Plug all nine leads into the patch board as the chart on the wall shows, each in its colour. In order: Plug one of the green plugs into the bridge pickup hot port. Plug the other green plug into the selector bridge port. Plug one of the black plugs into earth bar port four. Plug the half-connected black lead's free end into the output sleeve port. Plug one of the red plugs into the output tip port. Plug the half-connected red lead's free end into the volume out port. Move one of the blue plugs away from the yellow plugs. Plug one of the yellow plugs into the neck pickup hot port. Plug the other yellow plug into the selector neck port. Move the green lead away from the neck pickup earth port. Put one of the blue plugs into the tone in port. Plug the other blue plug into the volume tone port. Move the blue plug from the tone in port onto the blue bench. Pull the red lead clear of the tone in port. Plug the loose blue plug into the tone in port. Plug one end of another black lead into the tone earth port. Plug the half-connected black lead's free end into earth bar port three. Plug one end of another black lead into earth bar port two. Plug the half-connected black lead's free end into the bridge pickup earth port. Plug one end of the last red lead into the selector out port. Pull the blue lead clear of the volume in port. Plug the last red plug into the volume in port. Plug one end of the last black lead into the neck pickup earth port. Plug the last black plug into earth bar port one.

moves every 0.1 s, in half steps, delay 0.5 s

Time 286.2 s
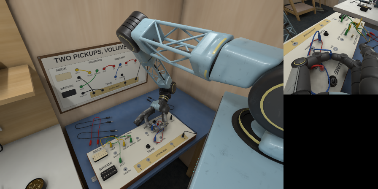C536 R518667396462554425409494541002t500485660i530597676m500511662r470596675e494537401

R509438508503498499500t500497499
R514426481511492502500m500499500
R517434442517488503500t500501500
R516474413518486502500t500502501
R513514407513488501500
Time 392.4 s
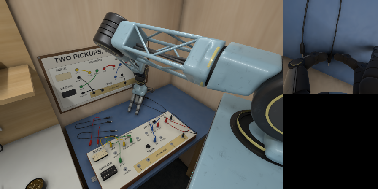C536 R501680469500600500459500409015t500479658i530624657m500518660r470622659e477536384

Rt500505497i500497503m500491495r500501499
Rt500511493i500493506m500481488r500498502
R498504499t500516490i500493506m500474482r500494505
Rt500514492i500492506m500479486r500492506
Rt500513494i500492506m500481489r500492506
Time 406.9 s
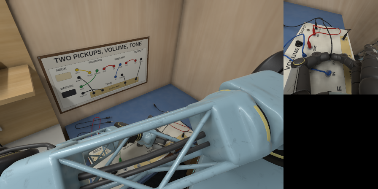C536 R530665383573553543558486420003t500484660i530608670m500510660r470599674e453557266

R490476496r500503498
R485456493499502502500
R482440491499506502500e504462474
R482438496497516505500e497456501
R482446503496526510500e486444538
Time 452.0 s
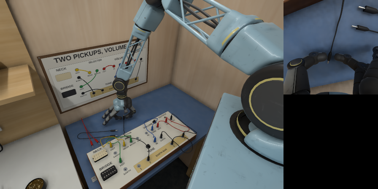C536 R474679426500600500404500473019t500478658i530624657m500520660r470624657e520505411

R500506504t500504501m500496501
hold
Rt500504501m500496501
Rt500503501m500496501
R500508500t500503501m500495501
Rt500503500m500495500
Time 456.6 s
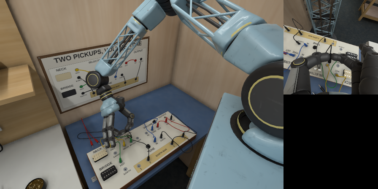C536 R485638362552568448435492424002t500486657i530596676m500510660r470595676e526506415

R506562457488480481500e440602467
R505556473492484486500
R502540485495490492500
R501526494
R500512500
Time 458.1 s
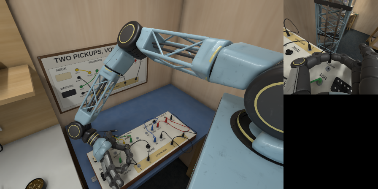C536 R489659335584534458459488409002t500486657i530595677m500510660r470595676e495546401

R500504500
hold
hold
R494502501
R491500504
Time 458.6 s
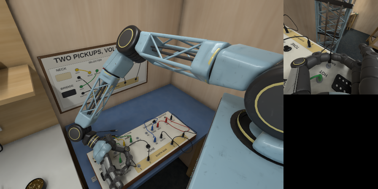C536 R488663335584534458459488409002t500486658i530595677m500511660r470595676e494549400

R485498505501500506500
R483498504504502512500
R483500504509504520500t500519487m500471479
R483502504511504524500
R485504505511504524500
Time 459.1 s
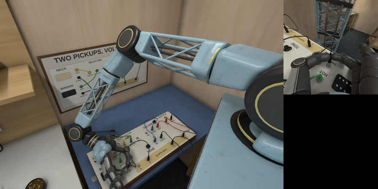C536 R488663336584534458459488409002t500486658i530595677m500511660r470595676e493549400

R485506505508502521500
R491506504
R493504503503502507500
hold
R493504503501500503500t500521485m500470478
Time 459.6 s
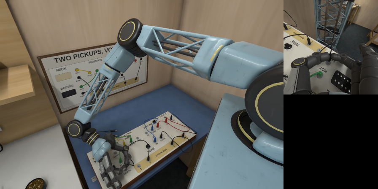C536 R486662336579545458459488410002t500485660i530595677m500510660r470595676e495542402

hold
R492508502
R490512501
R492518502
R492518502498500503500
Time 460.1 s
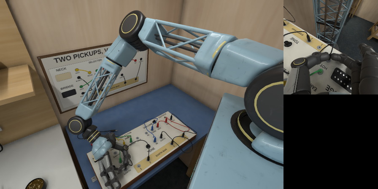C536 R485663336574554459459488410002t500484660i530595677m500510661r470595676e497537403

R493522500
R493524500
R493520500
hold
hold
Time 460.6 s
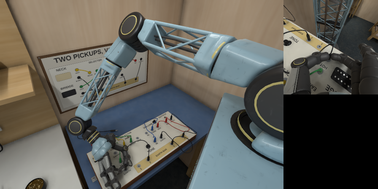C536 R485664336574553460459488409002t500484660i530595677m500510661r470595676e496539403

R494514499t500520486i500503498m500473481r500502499
R494512499t500510492i500514492m500487490r500512493
R494510499t500498497i500517491m500503497r500525484
R494506499506502499500t500494499i500521486m500510500r500518489e497504501
R496500500t500494499i500517488m500511501r500516488
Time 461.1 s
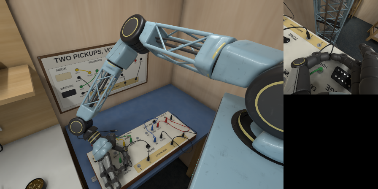C536 R485666337574553458460484410002t500484660i530595677m500510661r470596676e497540403

R500492500t500494499i500512490m500508502r500509492
R493482503t500497499m500503501r500506495
R485474509500502500500t500500499i500502498
R476456516501512503500i500503497m500499500
R474440519502522504500i500503497
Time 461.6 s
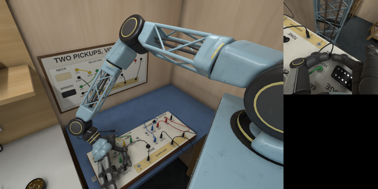C536 R484667336573554459459486410011t500481659i530615665m500515659r470617663e497540403

R478428520504530505500i500505496
R482426517506536506500
R488428516506538506500e577432536
R490434515506540506500e580438534
R489452514506540506500e576448529
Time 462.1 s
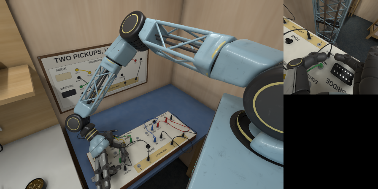C536 R480659338570555455454487412019t500477657i530621661m500520660r470625657e501532406

R489470514506538506500e564460521
R492488509505524503500e541480514
Re517494506
hold
hold
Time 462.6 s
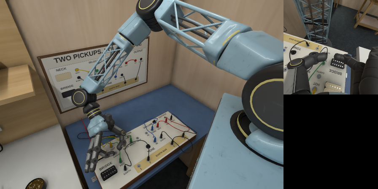C536 R475641342550562440429489430018t500478657i530623658m500519660r470624657e519515413

R496498507503516502500
R490498513507532504500
R490498515508538505500
R489500514508540505500
R487500513510540504500
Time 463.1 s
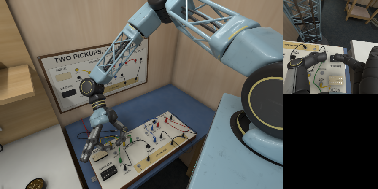C536 R474639344540565435421489440018t500478657i530624658m500519660r470624657e524512415

R489498514511540502500
R490498513509538501500
R487498513509538501500
R487500513511538502500
R488498511512540500500
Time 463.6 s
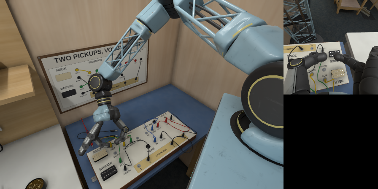C536 R471639346519570431407490464018t500478657i530624658m500519660r470624657e535506418

R489498510510540499500
R486498510510538499500
R487500513510538499500
R488498511511538497500
R488498509509538496500
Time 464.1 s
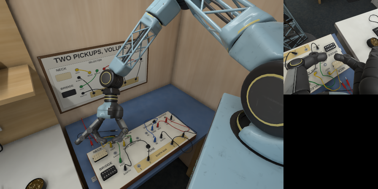C536 R467639350497576435401491494018t500478657i530624658m500519660r470624657e541499417

R485498509509538496500
R486500510508538495500
R486498510509538494500
R486500510509538494500
R483498508509538494500
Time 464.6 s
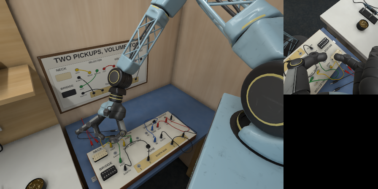C536 R463639353478582447404492528018t500478657i530624658m500519660r470624657e543489414

R485500509509536494500
R485498509507536493500
R484500511505538492500
R484500511506538490500
R485498509506538490500
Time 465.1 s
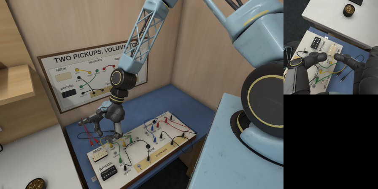C536 R459639356465587464421494561018t500478657i530624658m500519660r470624657e535478405

R483498508506538490500
R485498509504536490500
R484500511504536490500
R484500511504538490500
R481498507503538488500
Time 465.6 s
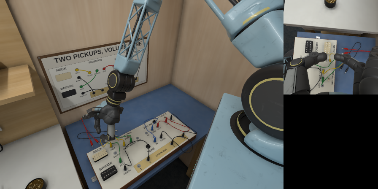C536 R455639360463591482446495584018t500478657i530624658m500519660r470624657e522470394

R481498507500536488500
R482498510500536488500
R484500514500538488500
R482500510500538488500
R483500508499534490500
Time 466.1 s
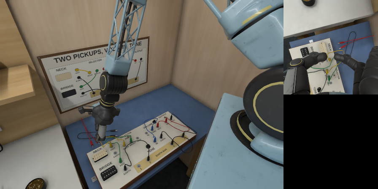C536 R451639363467594496477496597018t500478657i530624658m500519660r470624657e508464380

R486500508499530490500
R486502510499530490500
R483504508498530492500
R482508510498532492500e441516409
R485518512496534491500e437530411
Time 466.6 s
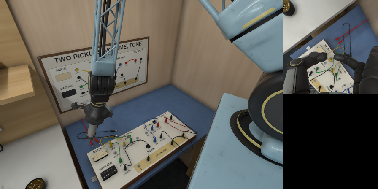C536 R447639366476597504508498600018t500478657i530624658m500519660r470624657e497460364

R484532511495536490500e434546421
R481550512495538490500e432562439
R483562513496536491500e434574454
R484568514495536492500e441580470
R485568512493536493500e447580479
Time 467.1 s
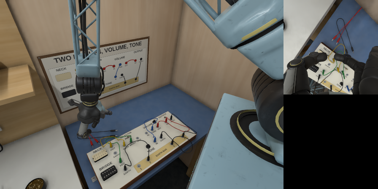C536 R443640369486599507539499592018t500478657i530624658m500519660r470624657e480463338

R485562512492536495500e457574485
R489552510493534496500e468562492
R493536507497526498500
R495522504498516499500
R499510502498508499500
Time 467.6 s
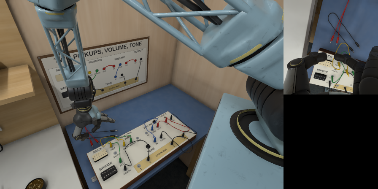C536 R439652371495600505565499576018t500478657i530624658m500519660r470624657e466477329

hold
hold
R501518498502494501500
R499540497500490500500
R502558497500486500500
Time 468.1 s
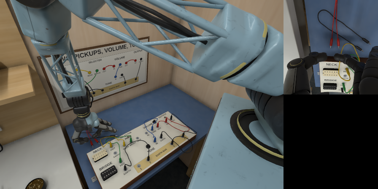C536 R436664373500600500582500557018t500478657i530624658m500519660r470624657e458492326

R500562496499486502500
R501552498
R500536500
R497520505
R493508512
